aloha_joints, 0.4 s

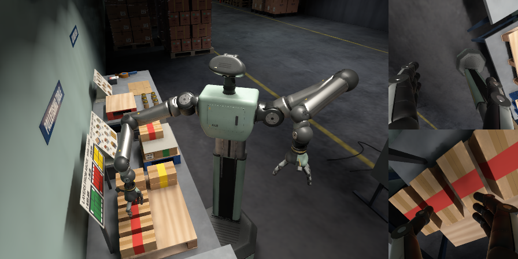R joints 54 67 -73 92 -71 -15 -75, 482 -436 241, 7 1 -100, -99 -9 -7, 79, tips 0 -49 145, 23 47 146, 0 47 147, -23 47 146. L joints 3 127 9 141 -66 32 -121, 332 353 551, 0 0 -100, 0 -100 0, 126, tips 0 76 145, 23 -74 147, 0 -74 147, -23 -74 147. Torso joints 863. Base. Camera 1247 195 1364, -79 -26 -55, -30 95 -3
[0.055, 2.217, 0.161, 2.453, -1.150, 0.550, -2.103, 1.00, 0.000, 0.076, 0.145, 0.023, -0.074, 0.147, 0.000, -0.074, 0.147, -0.023, -0.074, 0.147, 0.951, 1.166, -1.267, 1.606, -1.231, -0.255, -1.306, 0.62, 0.000, -0.049, 0.145, 0.023, 0.047, 0.146, 0.000, 0.047, 0.147, -0.023, 0.047, 0.146, 0.863, 0.000, 0.000, 0.000]

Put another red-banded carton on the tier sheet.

[0.060, 2.215, 0.159, 2.455, -1.151, 0.551, -2.104, 1.00, 0.000, 0.076, 0.145, 0.023, -0.074, 0.147, 0.000, -0.074, 0.147, -0.023, -0.074, 0.147, 1.112, 0.800, -1.343, 1.153, -1.314, -0.234, -1.743, 0.62, 0.000, -0.049, 0.145, 0.023, 0.048, 0.146, 0.000, 0.047, 0.146, -0.023, 0.047, 0.146, 0.863, 0.000, 0.000, 0.000]
